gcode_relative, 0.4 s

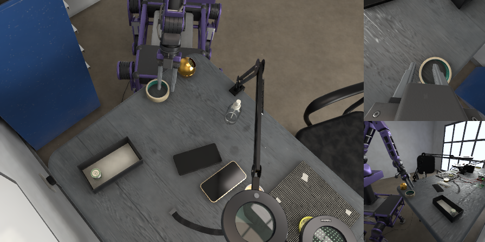R 488 -8 65, 44 -4 -89, -9 -100 1, 37. Camera 1091 14 1064, -43 4 -90, -4 100 6

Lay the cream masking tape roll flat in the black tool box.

G91 G1 X-18.0 Y11.5 Z-1.1 A-0.1 B0.1 C0.4 S37.2
